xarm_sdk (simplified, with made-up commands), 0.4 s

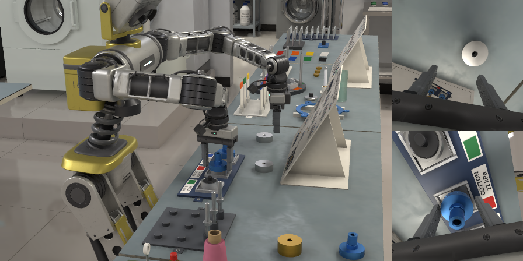R 319 3 858, 0 0 -100, -99 15 0, 66. L 441 323 887, 0 0 -100, -21 98 0, 76. Base. Camera 768 -1701 1567, -27 91 -32, 96 28 -2
right.set_servo_cartesian([319.2, 3.1, 858.0, 179.9, -0.2, -98.9])
right.set_gripper_position(512)
left.set_servo_cartesian([441.1, 322.8, 886.7, 179.8, -0.2, -167.9])
left.set_gripper_position(585)
base.move(0.0, 0.0, 0.0)

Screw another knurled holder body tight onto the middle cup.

right.set_servo_cartesian([319.3, 3.2, 858.1, 179.9, -0.2, -98.8])
right.set_gripper_position(404)
left.set_servo_cartesian([441.2, 323.0, 887.0, 179.8, -0.3, -167.9])
